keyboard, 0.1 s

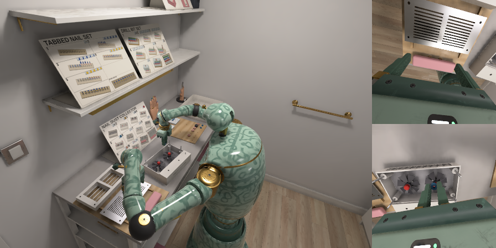R -87 838 1036, 1 100 0, 42 0 91, 16. L -197 817 635, -1 100 -1, 43 1 90, 110. Base. Camera 971, 4 55 84, 100 -7 0

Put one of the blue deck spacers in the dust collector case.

R> a14 r4 s18 x16
